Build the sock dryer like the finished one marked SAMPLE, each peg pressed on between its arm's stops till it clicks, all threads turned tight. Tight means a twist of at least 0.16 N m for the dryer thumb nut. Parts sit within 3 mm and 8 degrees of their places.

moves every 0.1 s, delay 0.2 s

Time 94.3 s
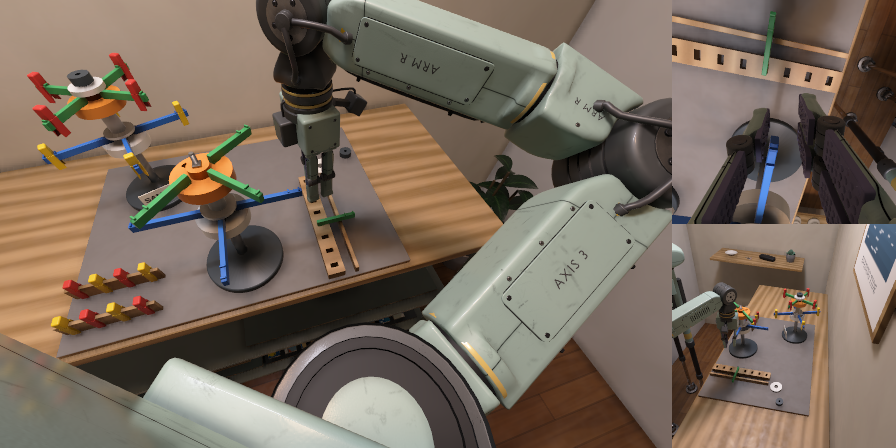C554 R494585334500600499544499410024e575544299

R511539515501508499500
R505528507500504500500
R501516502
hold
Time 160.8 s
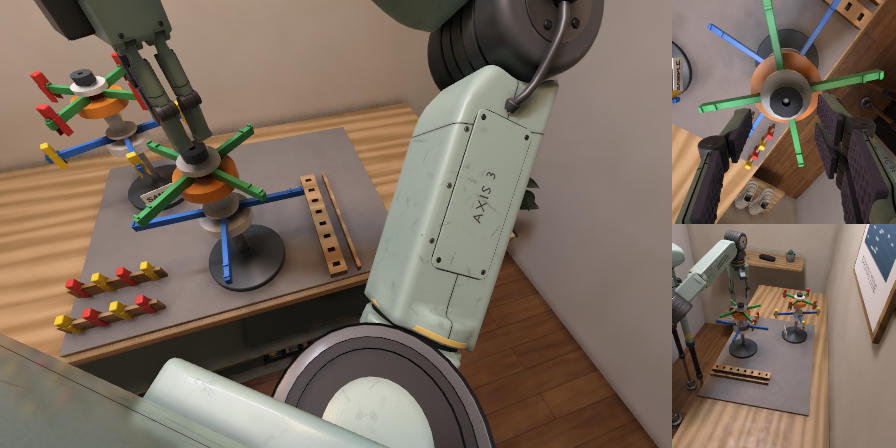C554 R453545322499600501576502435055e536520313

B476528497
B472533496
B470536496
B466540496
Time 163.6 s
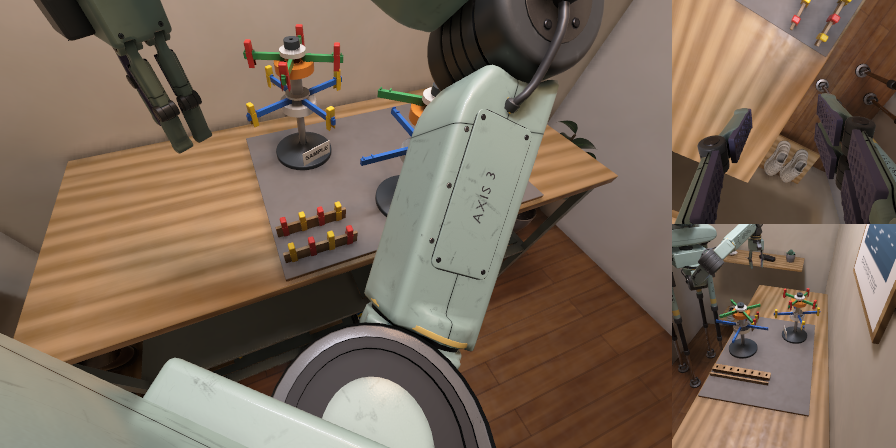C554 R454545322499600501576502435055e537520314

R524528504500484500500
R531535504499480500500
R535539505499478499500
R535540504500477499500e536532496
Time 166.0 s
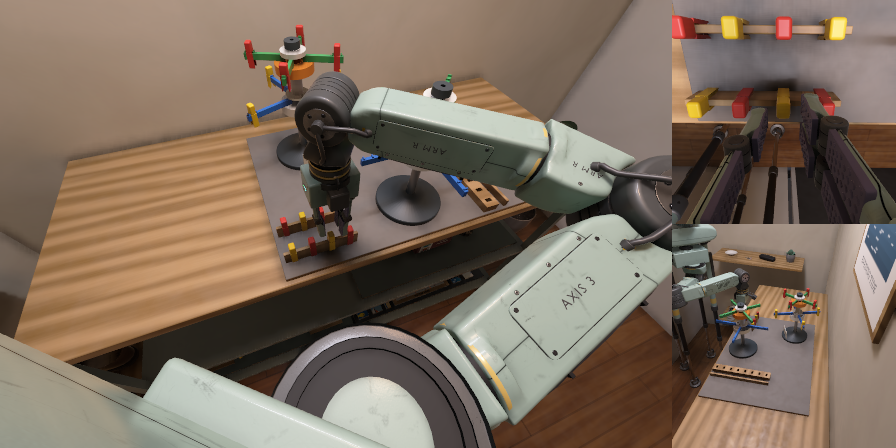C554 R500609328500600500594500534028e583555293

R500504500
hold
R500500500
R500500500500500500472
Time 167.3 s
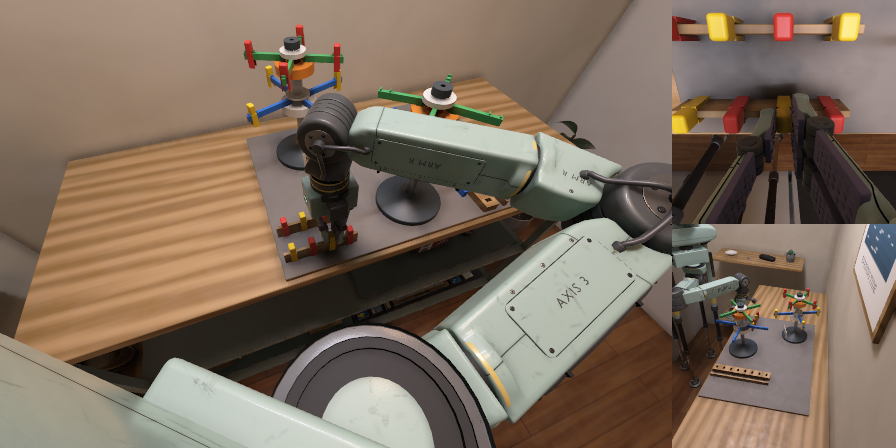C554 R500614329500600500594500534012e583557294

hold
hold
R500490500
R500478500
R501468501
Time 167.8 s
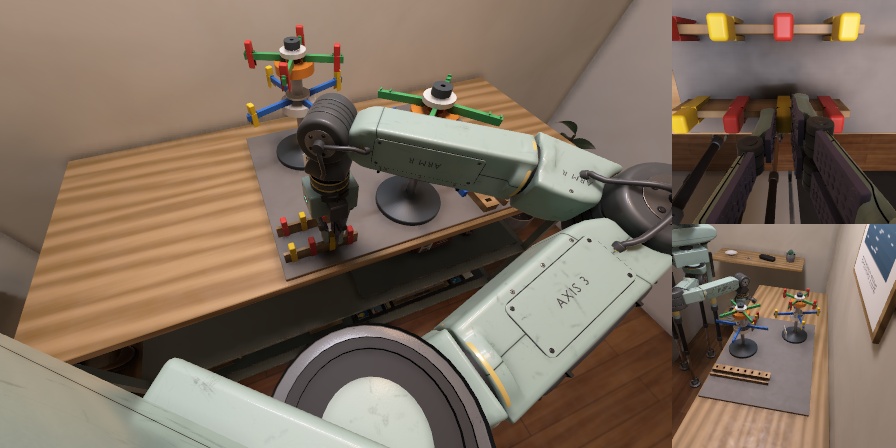C554 R500614329500600500594500534012e583557294

R502463503
R507459509
R512455515
R515453520
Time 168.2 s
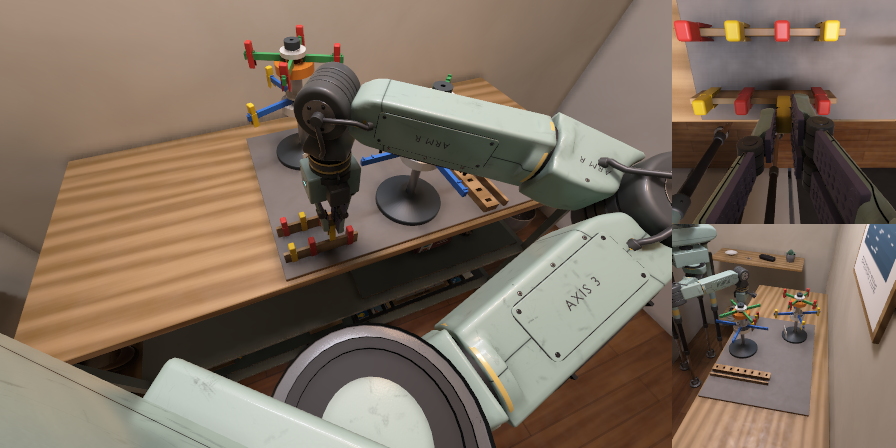C554 R500603329500600501594500534012e582552292

R517452523e494485500
R518451525
R519452526
R522458529
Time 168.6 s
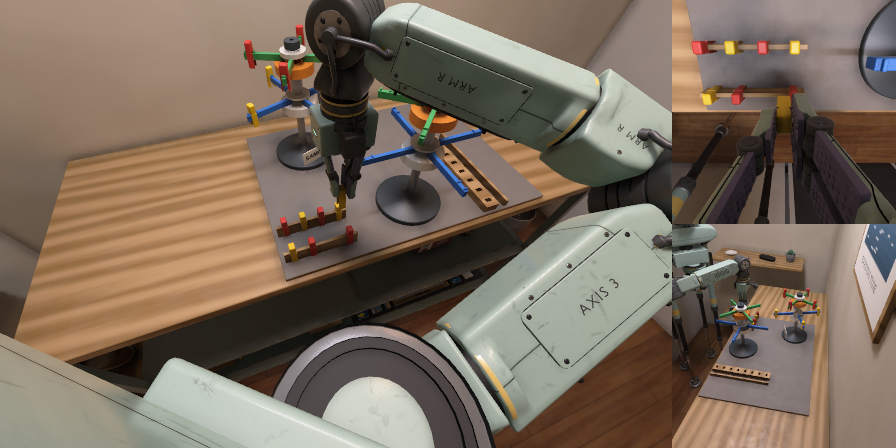C554 R506584336500600500594500533012e581545291

R523470531
R520490526e496491500
R513508518e500492494
R507512509e501495494
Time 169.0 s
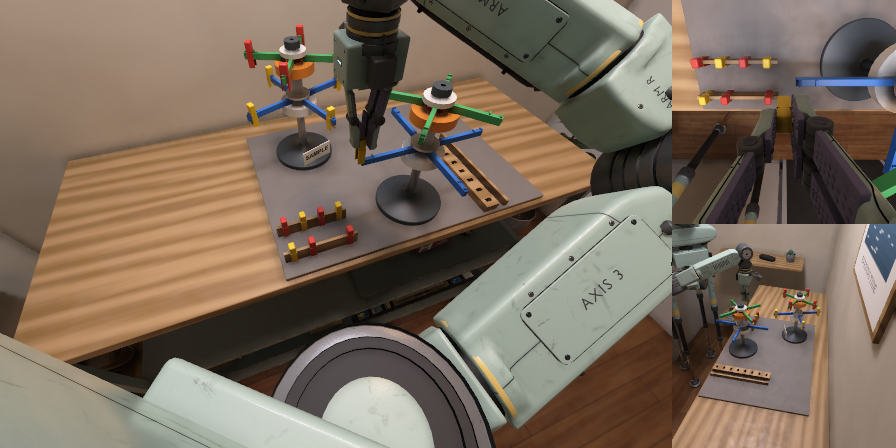C554 R514566347499600500594501534012e578539292

hold
hold
hold
R500505500501499499500
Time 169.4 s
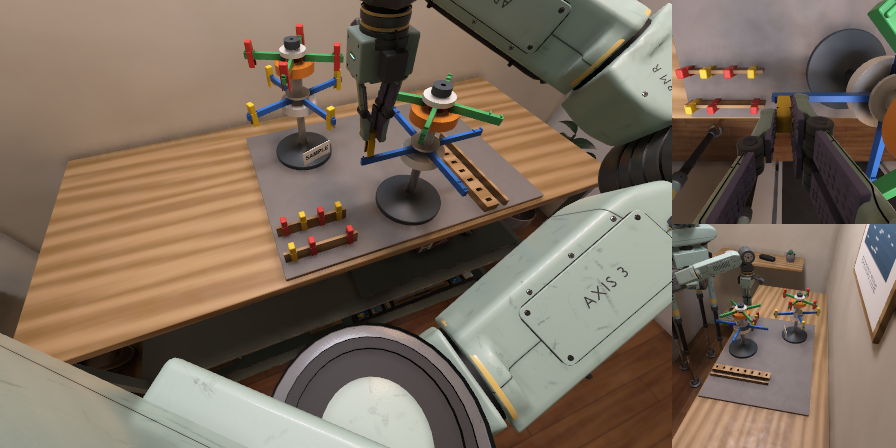C554 R518569352500600500594500534012e577537291

R500510500501499498500
R499512499501500497500
R499511499501500497500
R499507500
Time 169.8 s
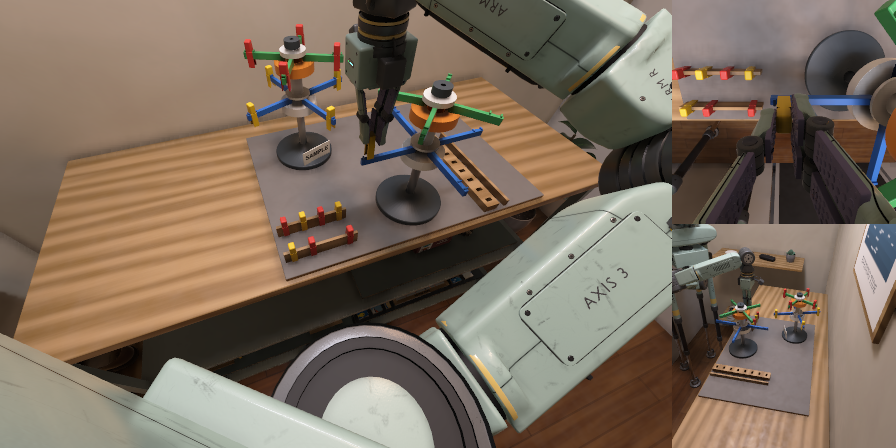C554 R517572352502600501594497534012e578537291

hold
hold
hold
R499504500501500497500
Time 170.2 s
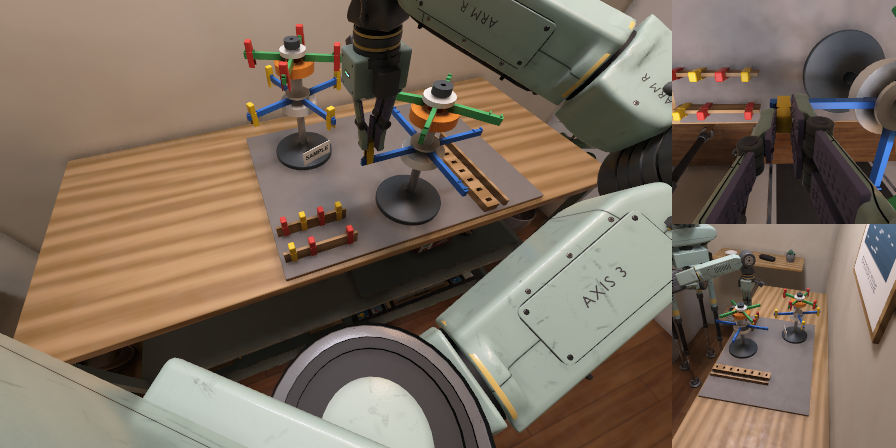C554 R517574352504600502594495534012e578538291

R499508499502500495500
R498511499502500494500
R498511499502500496500
R498511500502500496500
R499511500501500497500
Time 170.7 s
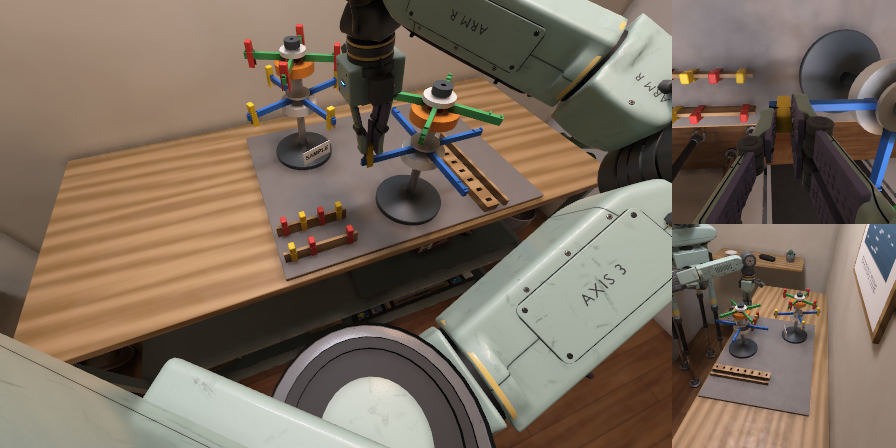C554 R517577352510599504593489534012e577536291

R500510500501500498500
R500510500500500499500
R500509500500500499500
R500507500
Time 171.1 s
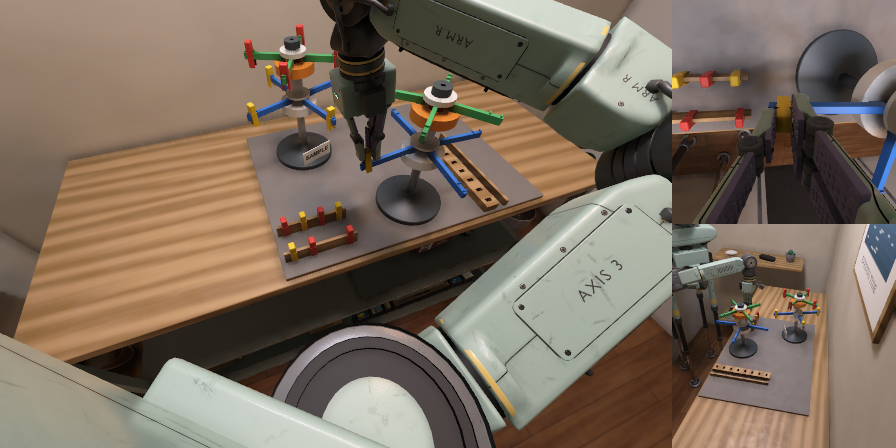C554 R516580352514599506593485534012e577536292

R500506500500500499500
hold
hold
hold
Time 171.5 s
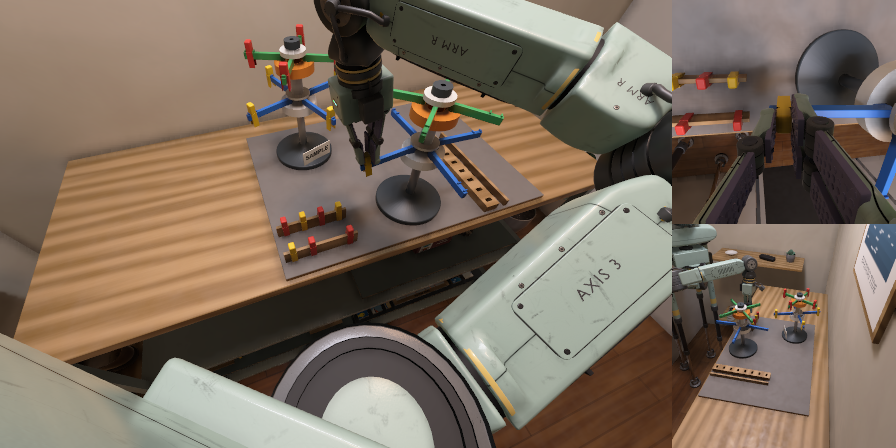C554 R516582352516599507593483534012e576537292

R502499501498500505500
R503494501496500510500
R504491501496500512500
R503491501496500510516
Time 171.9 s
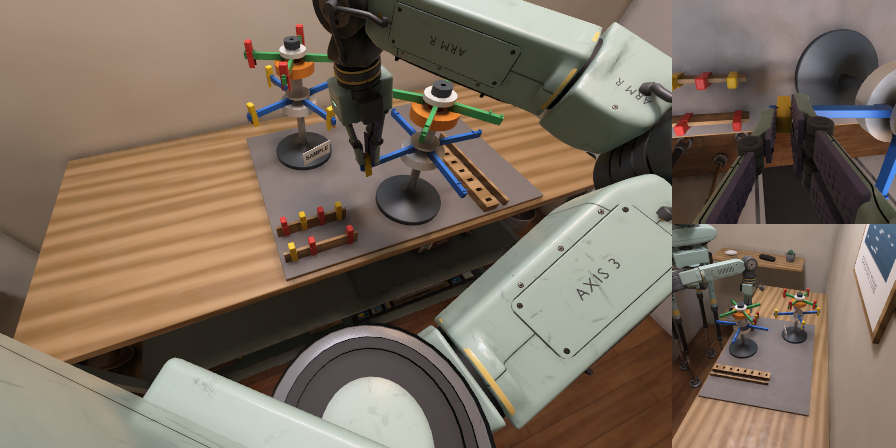C554 R517581352512599505593487534012e578538291

R502494501498500506500
hold
hold
hold
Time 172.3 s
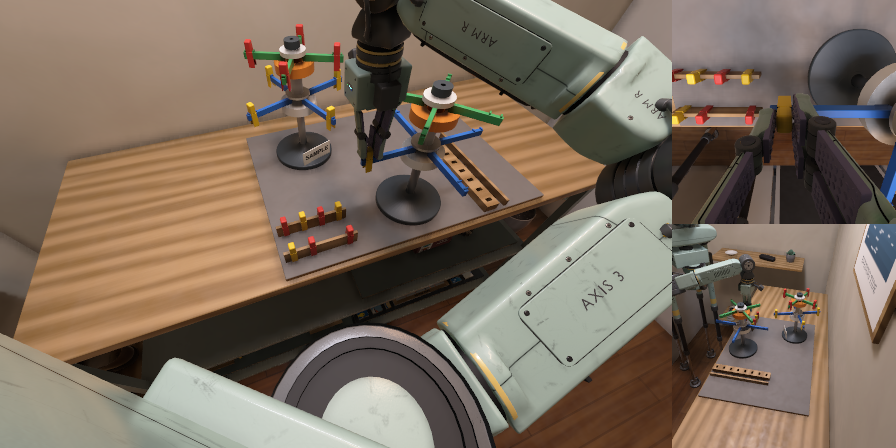C554 R518578352500600501594499534017e580541290

hold
hold
hold
R500491500
R498481499499500500500
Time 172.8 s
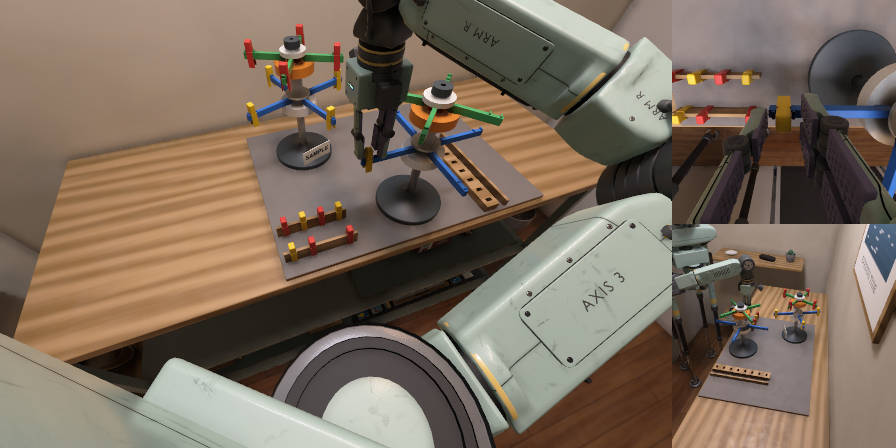C554 R518578352500600501594499534028e580541290

R487475495
R475477491
R466497488
R462517488
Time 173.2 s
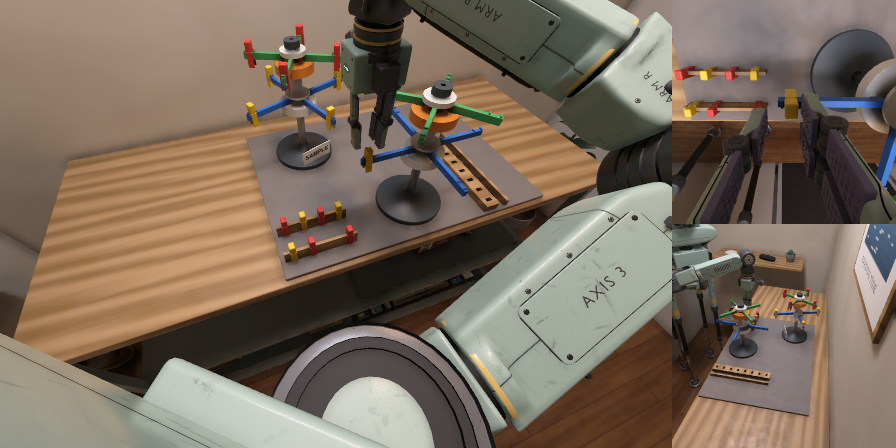C554 R514571351500600500594500534028e578538291

R464533488
R466537488
R467539488
R469539489
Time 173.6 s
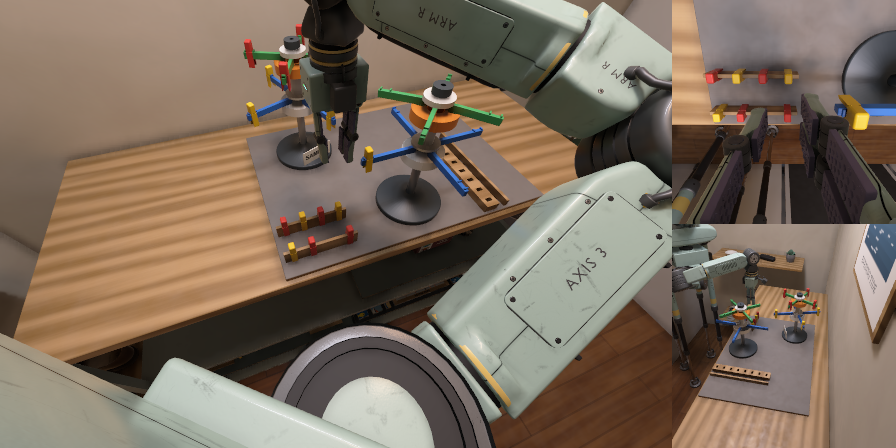C554 R500578346501600500594499534028e573535296

R471539490
R474537491
R483532494e494513514
R492524497
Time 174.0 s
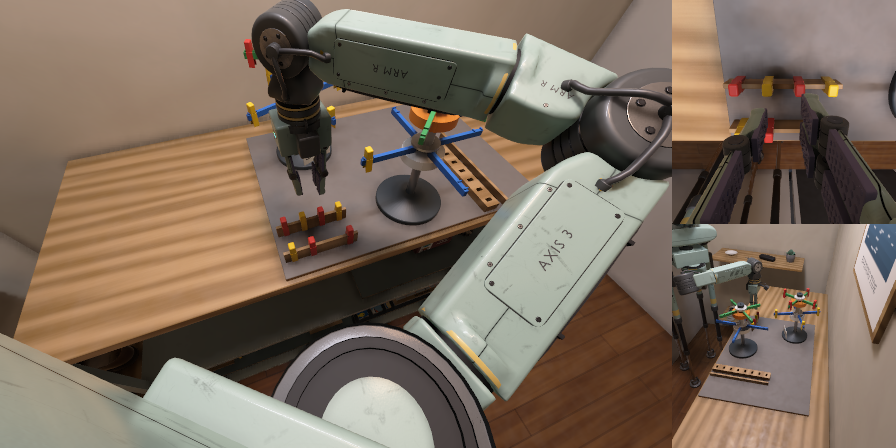C554 R487594342501600500594499534028e569539303

R498513499
hold
hold
hold
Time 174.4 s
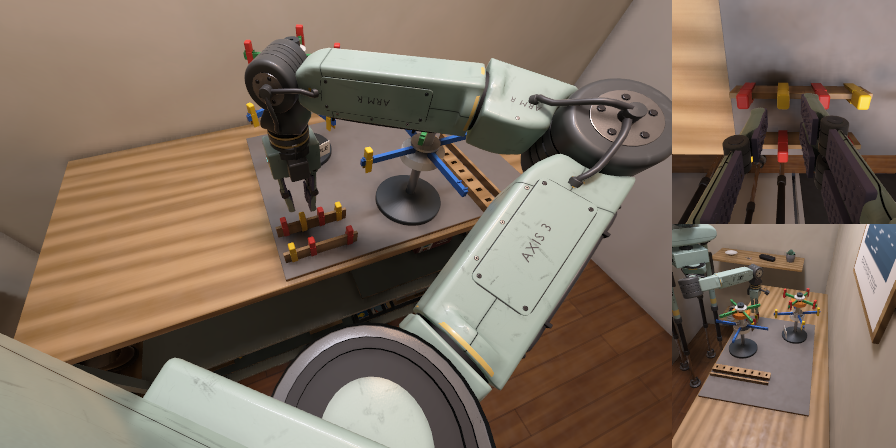C554 R484603341500600500594499534028e568543307

hold
R500509501
R499518502
R499523502
R500523501
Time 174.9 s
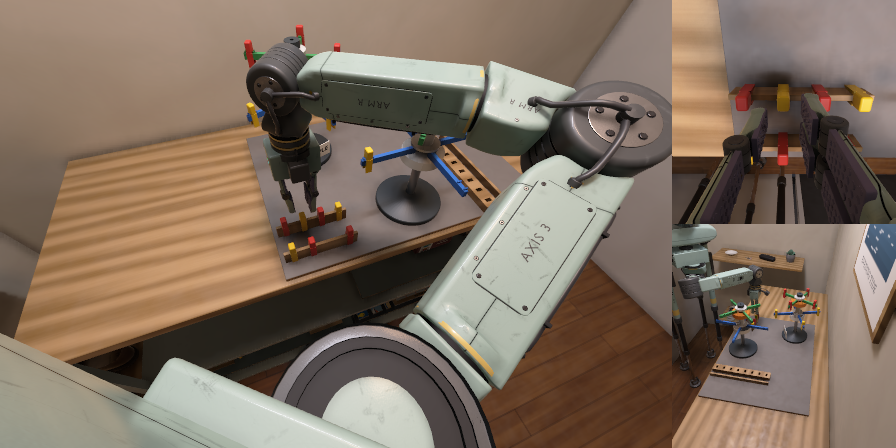C554 R484605341500600500594500534028e568543307

R500518501
R500511500
hold
hold
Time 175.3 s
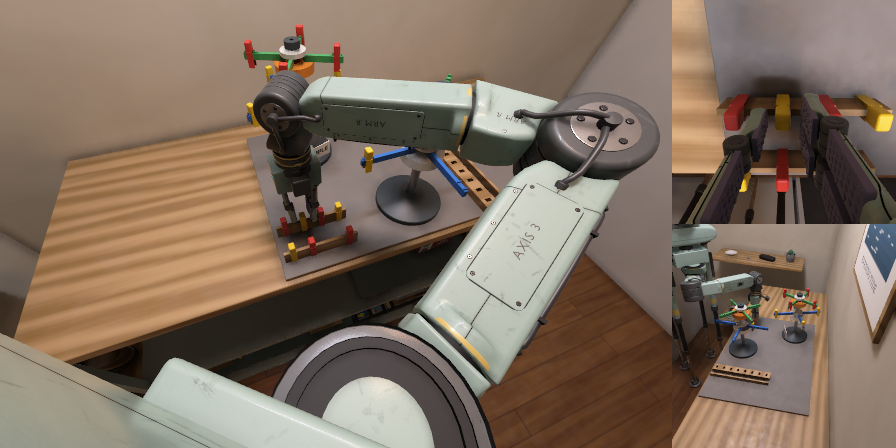C554 R484613342500600500594500534028e568547309

hold
R500500500500500500472
hold
hold
hold
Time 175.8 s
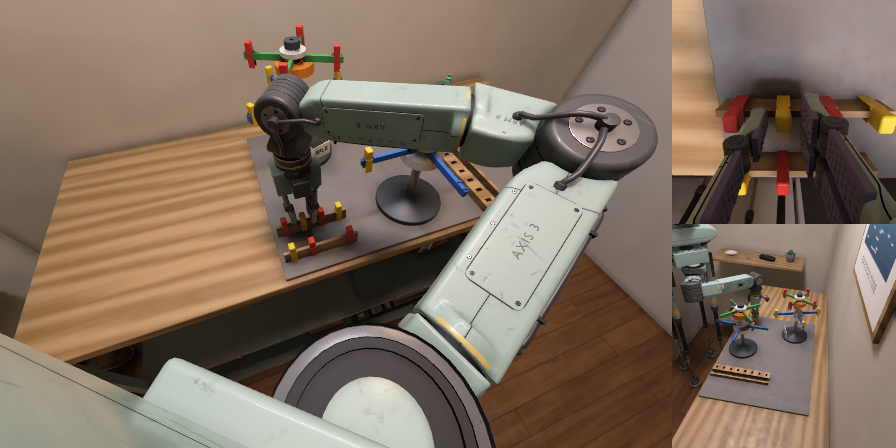C554 R484614341500600500594500534028e568548309

hold
hold
hold
hold
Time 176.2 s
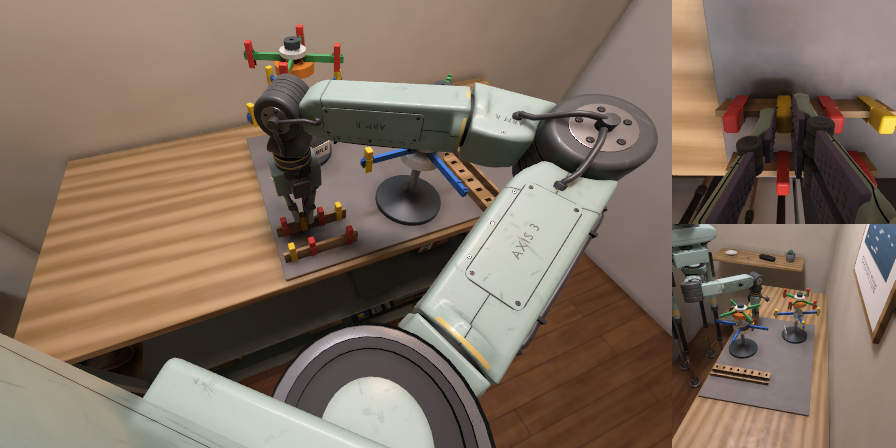C554 R484614341500600500594500534013e568548309

hold
hold
R500489500
R500478501
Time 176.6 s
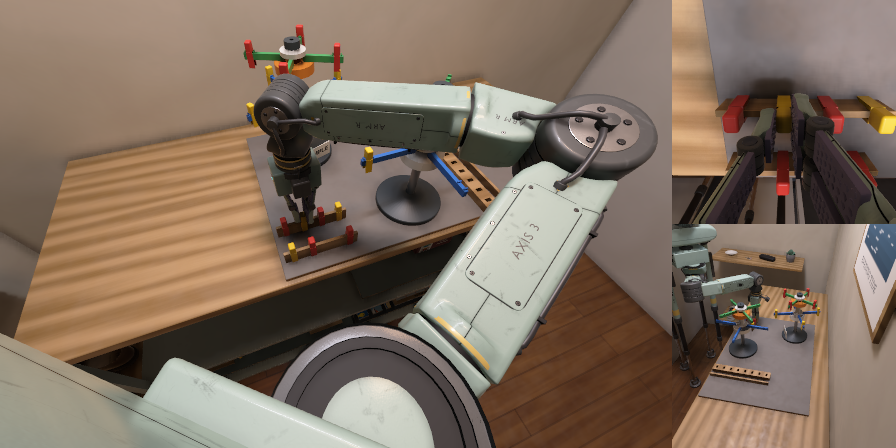C554 R484614341500600500594500534012e568548309

R501467503500499500500
R503464506499496500500
R509461517499488500500
R514461527500480500500
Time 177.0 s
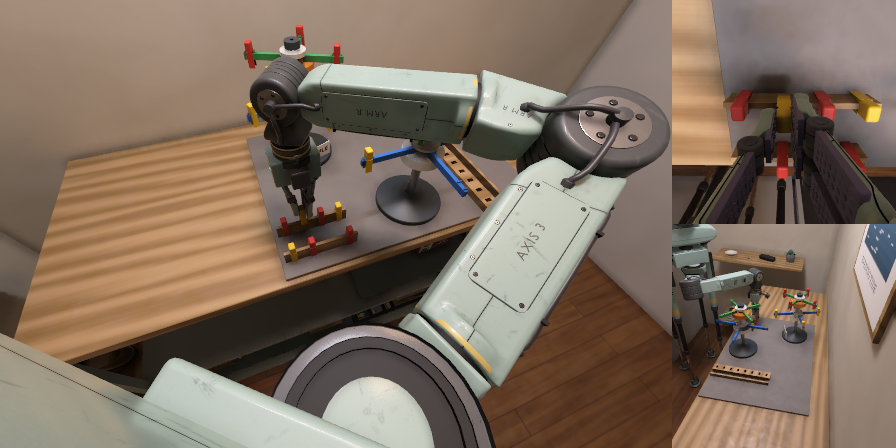C554 R484604342500600501594500535012e567543307

R518462535500474500500
R519461539500471500500
R520462540500470500500
R521462540501470499500
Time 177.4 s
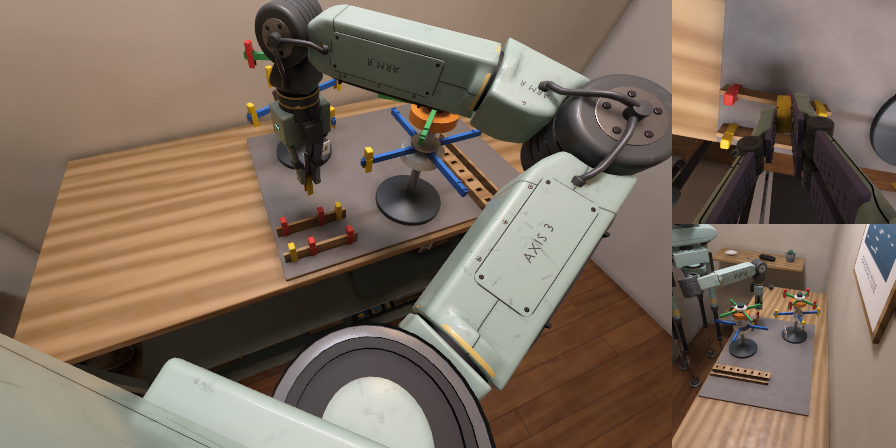C554 R489590351500600500582500557012e567542307

R525465540501469499500
R529468539501468499500
R536475538501468500500e492495504
R543481536501468500500e495491499
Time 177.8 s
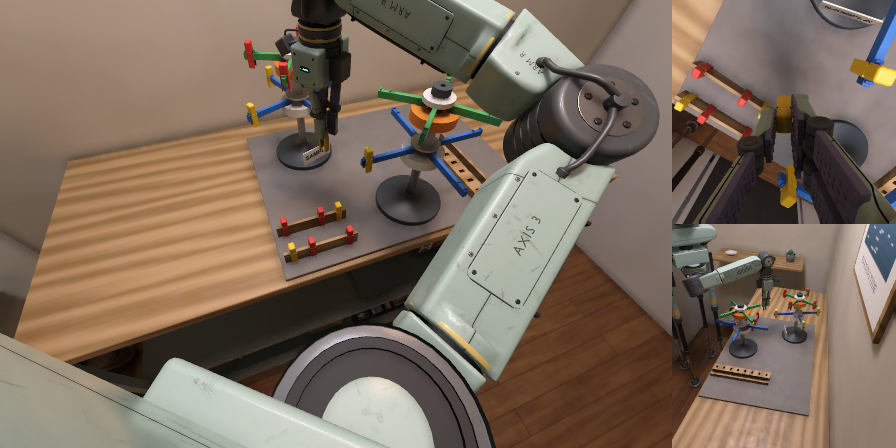C554 R498575367500600499552501585012e563541311

R547490531501469499500
R552495529501468499500
R553499527501470500500
R551502525501472500500
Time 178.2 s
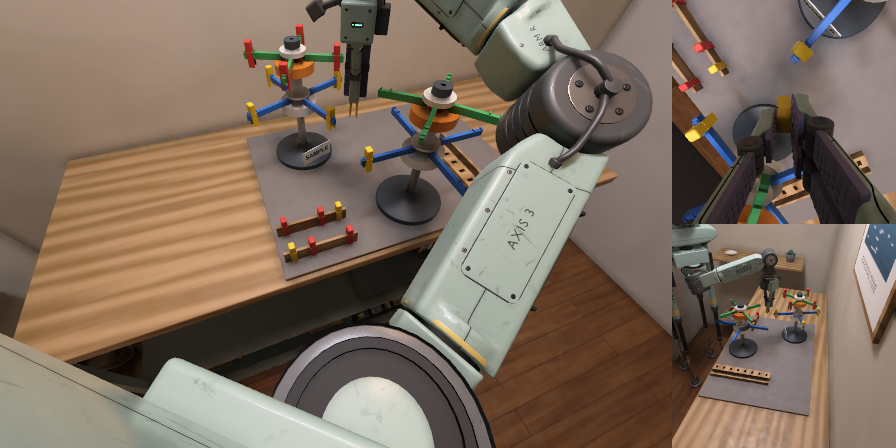C554 R517566383499600500504501600012e560539312

R539507519501478499500
R526512513501485499500
R511509506
R504504502500498499500
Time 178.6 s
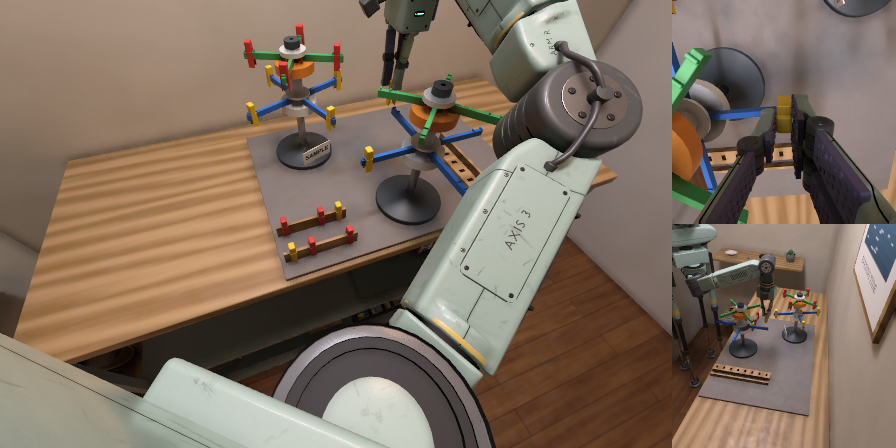C554 R534567391498600500471500596012e561541312

hold
hold
R499505500
R499509500499500499500e501498499
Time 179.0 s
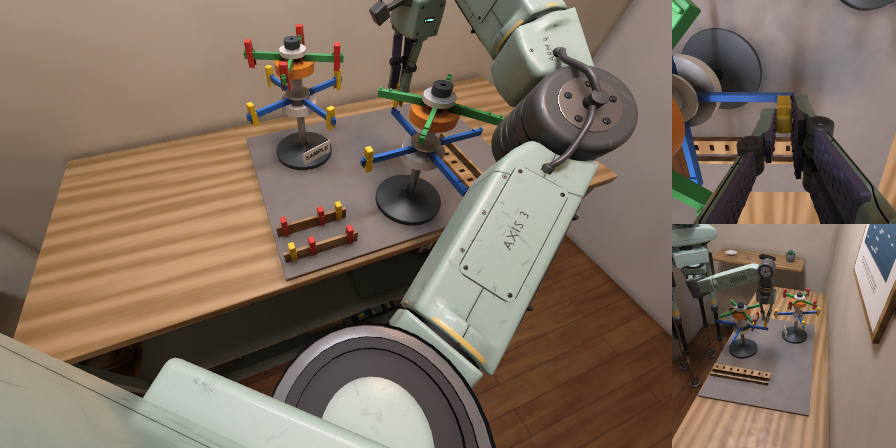C554 R537569392500600500466500594012e561542313

R499511500498500499500e499496500
R500509501497500499500e496496501
R500506501
hold
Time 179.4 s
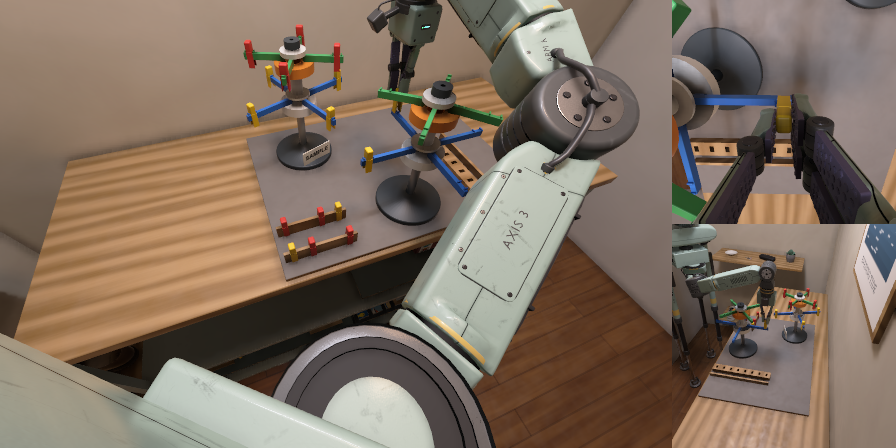C554 R536573392501600498466502594012e561542313

hold
hold
R500505501498500499500
R499509501495500498500
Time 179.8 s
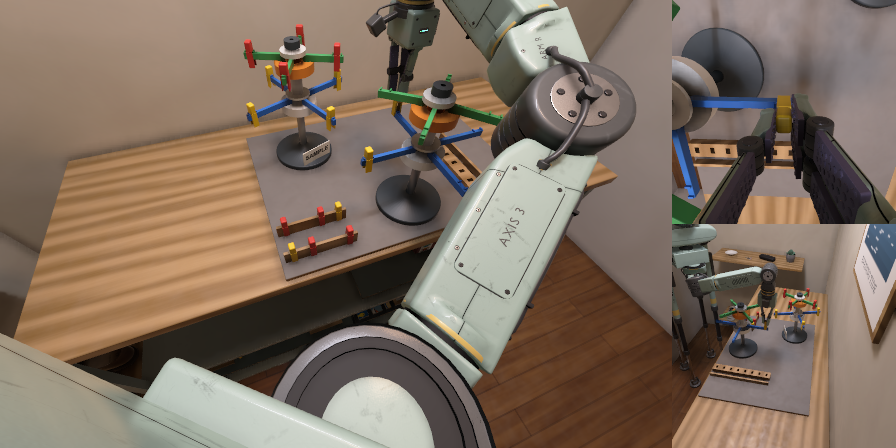C554 R536574393501600497466503594012e560542313

R499512502494500498500
R499511502495500498500
R500510501497501498500
R500510501497500499500
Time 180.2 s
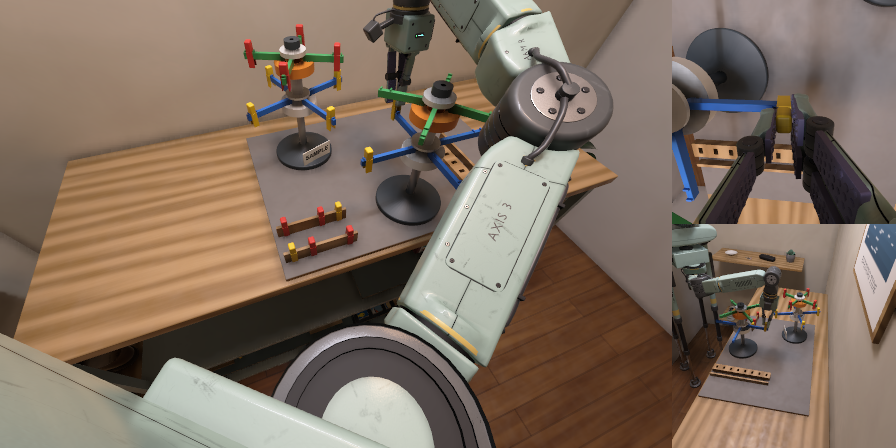C554 R536577393503599490466510593012e558543315

R500510501498500499500
R500509501498500499500e497499501
R500507500e499496500
R500507501499500500500e499496498
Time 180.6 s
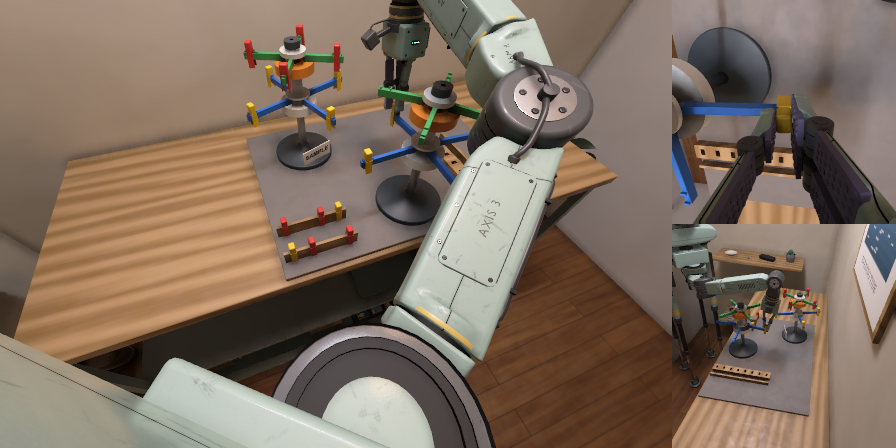C554 R536581394505599487466514593012e555545318

R500506501
R500505501
hold
hold
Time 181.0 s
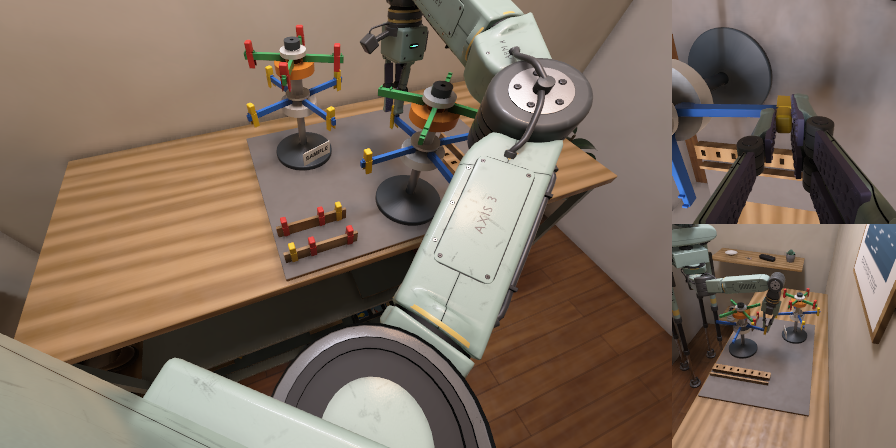C554 R536582394505599485467516593012e554543318

hold
R501499499505500502500
R501495498510500503500
R501491497512500504500
R501491497510500504516
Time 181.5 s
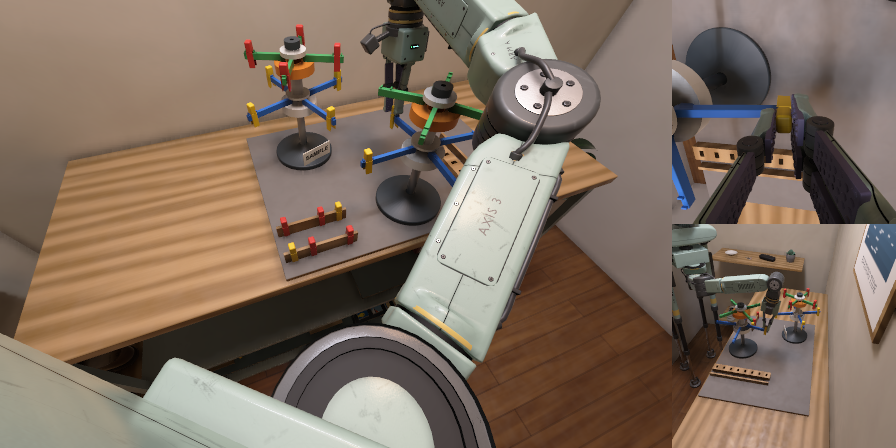C554 R536581393504600491466510594012e558542314

R500494498506500503500
hold
hold
hold
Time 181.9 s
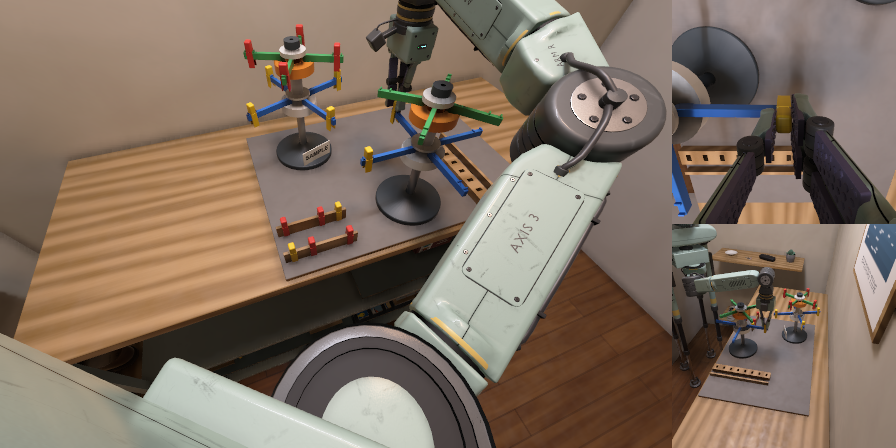C554 R537579392500600501466499594012e564541309

hold
hold
hold
hold
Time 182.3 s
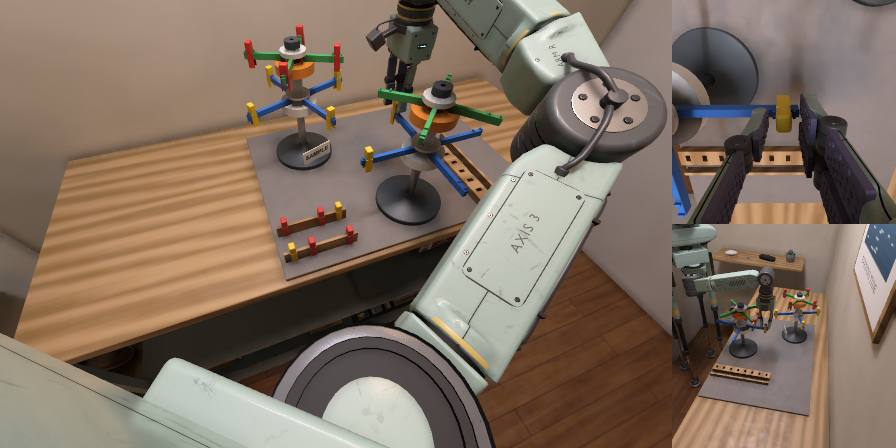C554 R536579392500600501466499594028e564541309

hold
R500490500
R498480499500501500500
R485475495500508500500
R470477491499516499500
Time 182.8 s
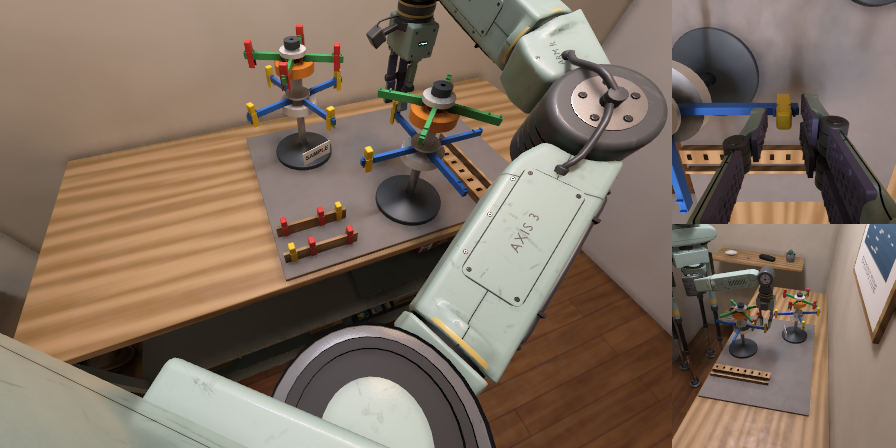C554 R536576392500600501466499594028e564541309

R457483484499522499500
R453490479500525500500
R456495471500527500500
R459497465500528501500
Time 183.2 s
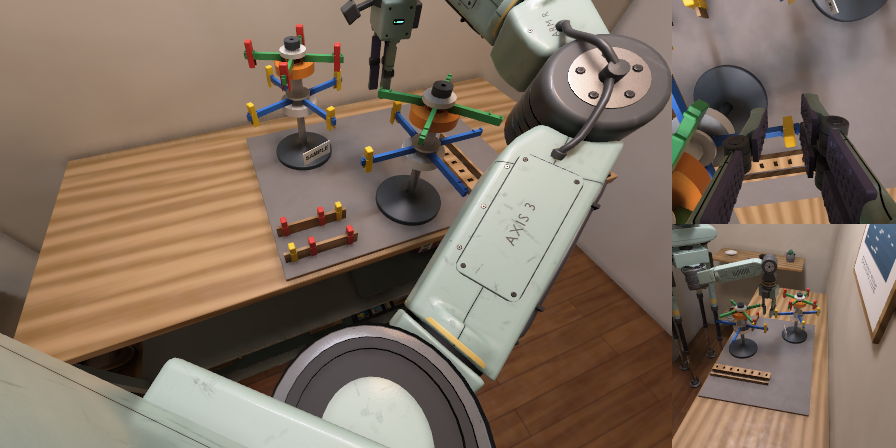C554 R524568388501600500489500599028e560535310

R462499460500528501500e507491488
R467501458500528501500e509497490
R470505457499529501500e510503493
R474511457499530501500e511505493
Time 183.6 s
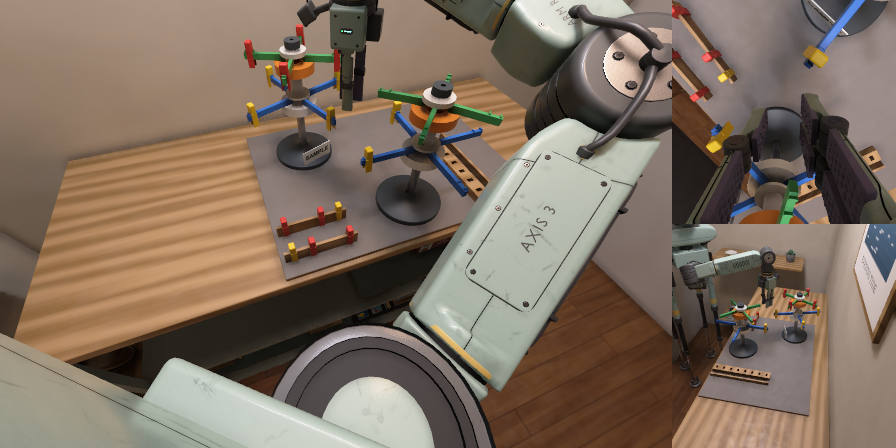C554 R507567373501600501527499596028e561530306

R482523460499533501500e515507490
R493535465499534501500e519516491
R504545474499533501500e522520490
R511549482500530501500e522518487
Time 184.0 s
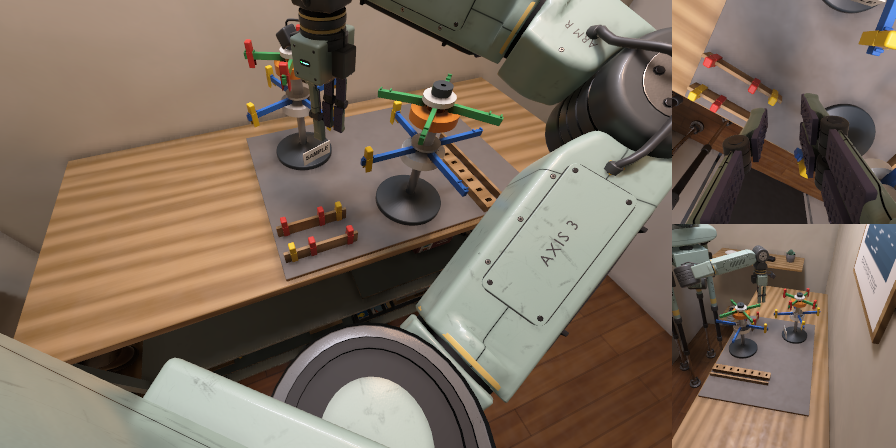C554 R498573357501600501566499575028e565531302

R514549487500526500500e519513486
R514547489500523500500e516513488
R510538493499515500500e511512493
R505528497500507501500
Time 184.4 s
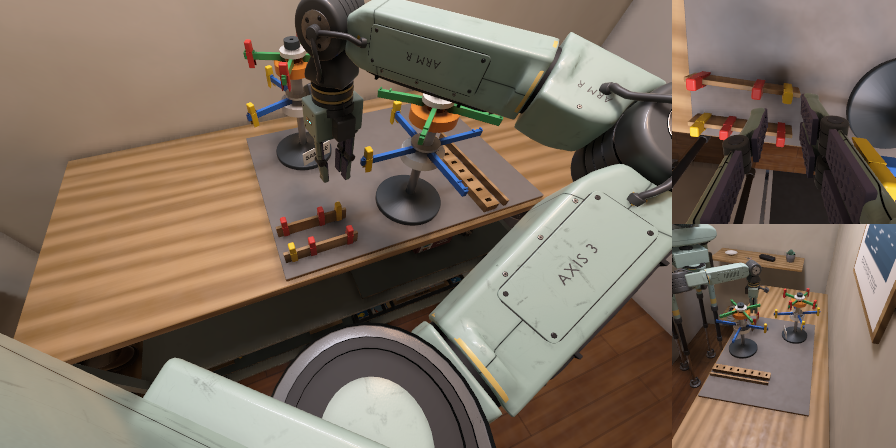C554 R502595349501600501592499540028e575539296

R501514499500502500500
R500506500
hold
hold
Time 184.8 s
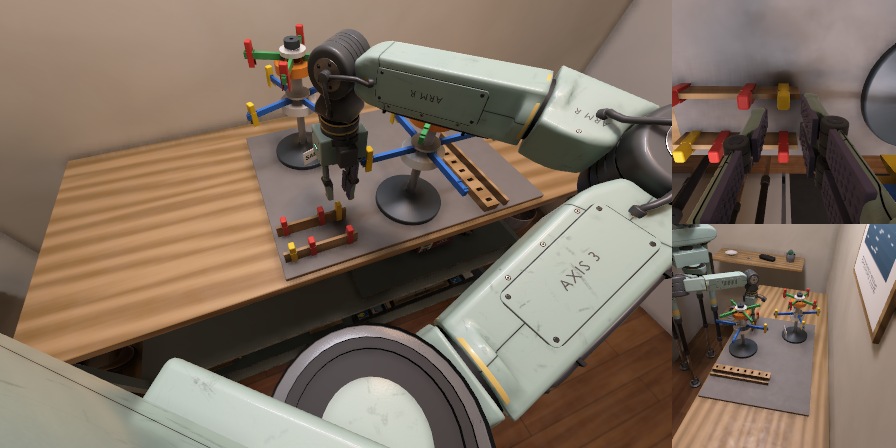C554 R504603348500600500594500534028e577542295

R500508501
R499517502
R499523502
R499523501500499501500
